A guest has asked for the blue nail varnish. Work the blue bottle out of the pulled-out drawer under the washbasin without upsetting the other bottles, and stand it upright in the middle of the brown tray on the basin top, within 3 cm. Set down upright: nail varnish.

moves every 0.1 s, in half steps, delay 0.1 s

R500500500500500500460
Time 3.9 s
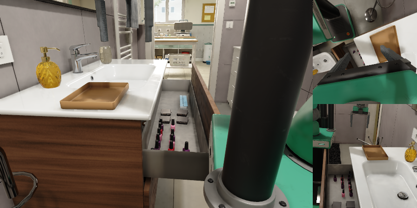C521 R483506385500600500403500525110e556427328

R510510503502490502460
R524524507506476504460
R539538510508464504500
R551548513510462507500
R555556515510462507460
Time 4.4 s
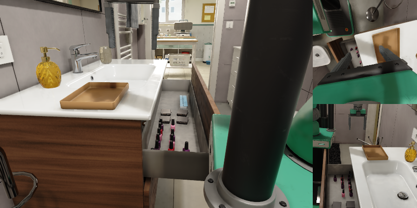C521 R489512386497600503400497507096e559426325

R557560515510462507460
R555562515510462505460
R553564513510460505460
R551564513510460507468
R549568515510460507500
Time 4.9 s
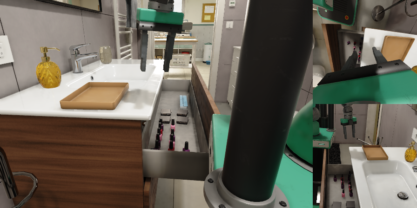C521 R503528390489599509404492472051e567425320

R543570515510462507500
R539574512510462507500
R535576512510462507500
R529576512510460505500
R519580511510460505500
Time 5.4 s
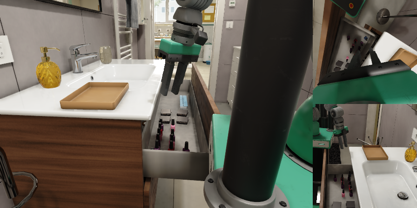C521 R513547394479597511420490440033e568426321

R509582511510462507500
R498582508512462507500
R486582507512462507500
R476580505510460507500
R466578504510460507500
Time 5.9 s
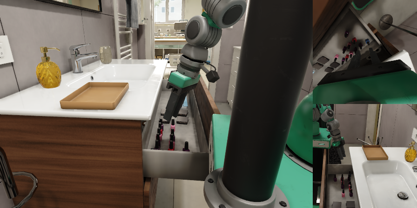C521 R513568396470595511446493416033e563431335

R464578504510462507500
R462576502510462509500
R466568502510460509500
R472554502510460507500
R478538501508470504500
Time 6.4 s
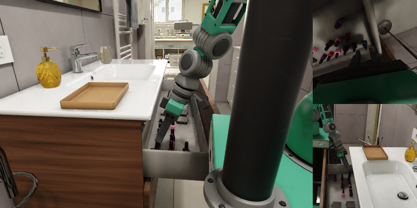C521 R505587396462592506479497402033e555442352

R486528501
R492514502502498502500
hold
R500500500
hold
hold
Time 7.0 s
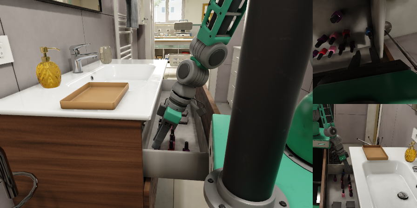C521 R502592397460591504489500401033e553448358

R508492496504486498500
R518484495508472494500
R522478493510464495500
R522478493508464494500
R522482493508466492500
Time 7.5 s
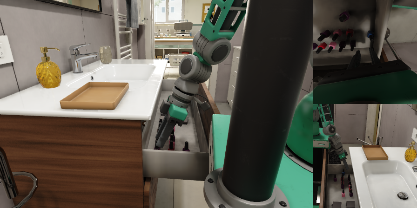C521 R505588395462592502508505400033e555445356

R522484495508466492500
R520488493508464492500
R520490495510464495500
R518492495510466495500
R518494495508466492500
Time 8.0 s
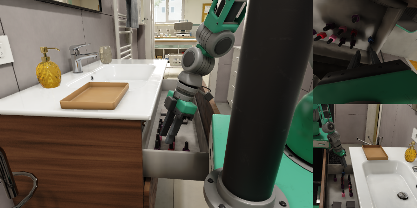C521 R511585394467594499539512409033e557442353

R514498495508464492500
R512502495508464492500
R510504495510466495500
R508504494510466495500
R506506494508466492500
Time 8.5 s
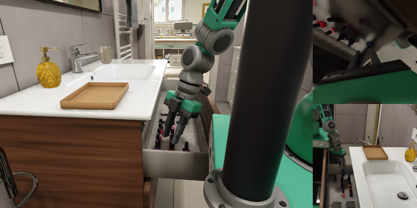C521 R514585393473596497566516426033e557441351

R504508496508464492500
R502510494510464495500
R500512494510466495500
R498512492510466495500
R498512494508466492500
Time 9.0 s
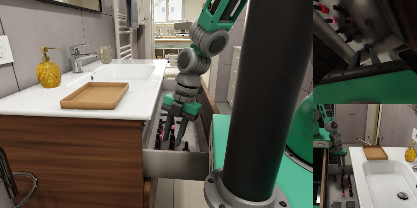C521 R515587391479598498586517452033e555442350

R498510492508464492500
R496510492510464495500
R494510492510464495500
R494510492508468494500
R494508492506480496500
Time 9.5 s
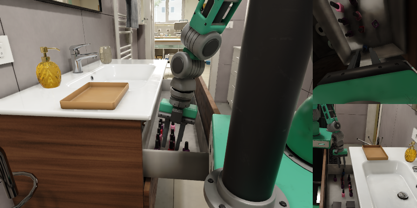C521 R514590389485599501597515483033e551443349

R494506492
R496504494
hold
hold
hold
R498512500
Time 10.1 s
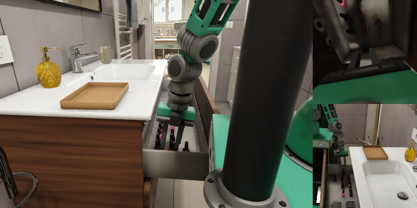C521 R513591388486599502598514489033e550443349

R496524500
R494534502
R494536502
R496534500
R496526500
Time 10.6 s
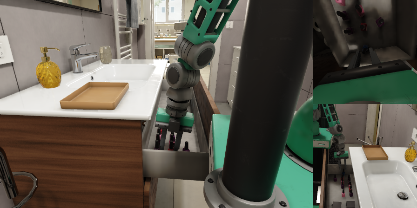C521 R512597388486599502598514489033e547447352

R498516500
hold
R500500500
hold
hold
R500500500500500500468
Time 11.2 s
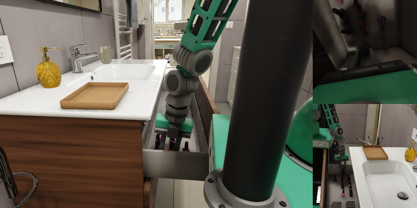C521 R511601388486599502598514488033e545450354

hold
hold
hold
hold
hold
hold
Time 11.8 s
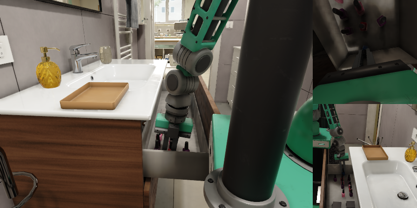C521 R511601388486599502598514489013e545450354

hold
R502490500
R504474500
R506450500
R510432499
R512414499
